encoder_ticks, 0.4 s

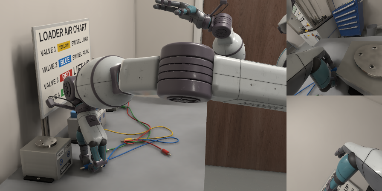R joints 72 57 3 140 29 -59 126, 652 -286 450, 71 70 13, 66 -71 24, 119, tips 21 -14 152, 30 130 154, 6 130 155. L joints 142 28 -120 75 -74 110 2, 808 266 -1, 5 7 -100, 77 -64 -1, 0, tips 24 -43 133, 27 -72 136, 9 -54 93. Torso joints 275. Camera 485 1062 488, 19 -94 -30, -98 -20 0
2864,2696,2085,3639,2383,1376,3482,119,21,-14,152,30,130,154,6,130,155,3667,2364,681,2899,1209,3304,2071,0,24,-43,133,27,-72,136,9,-54,93,275

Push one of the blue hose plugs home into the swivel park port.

2865,2696,2085,3639,2383,1376,3482,119,21,-14,152,30,130,154,6,130,155,3668,2364,682,2897,1210,3306,2068,0,25,-49,130,28,-65,132,9,-54,86,275
